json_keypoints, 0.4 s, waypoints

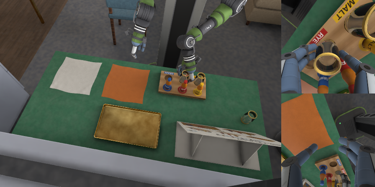R 311 -233 151, 0 1 -100, -94 33 1, 50, tips 0 -34 145, 12 33 146, -12 33 147. L 368 59 57, 0 0 -100, 77 64 0, 51, tips 0 34 145, 12 -35 146, -12 -34 146. Base. Camera 1058 -109 979, -50 -7 -86, -17 99 2
{"right": {"points": [311.6, -233.8, 271.0, 343.9, -244.5, 150.7, 278.1, -221.4, 151.2], "thumb": [0.0, -34.0, 145.4], "index": [11.5, 32.9, 146.3], "middle": [-11.5, 32.9, 146.6]}, "left": {"points": [367.9, 59.2, 177.4, 395.2, 81.3, 57.3, 340.5, 36.1, 57.5], "thumb": [0.0, 33.8, 144.8], "index": [11.5, -34.8, 146.1], "middle": [-11.5, -33.7, 146.1]}, "base": [0.0, 0.0, 0.000]}

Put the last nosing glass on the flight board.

{"right": {"points": [311.6, -233.7, 271.0, 343.7, -244.4, 150.8, 278.1, -221.5, 151.3], "thumb": [0.0, -33.8, 145.0], "index": [11.5, 32.6, 146.2], "middle": [-11.5, 33.5, 146.6]}, "left": {"points": [372.6, 69.4, 244.3, 408.6, 98.7, 124.1, 336.4, 39.1, 124.4], "thumb": [0.0, 46.2, 144.8], "index": [11.5, -43.8, 146.1], "middle": [-11.5, -44.7, 146.1]}, "base": [0.0, 0.2, 0.000]}
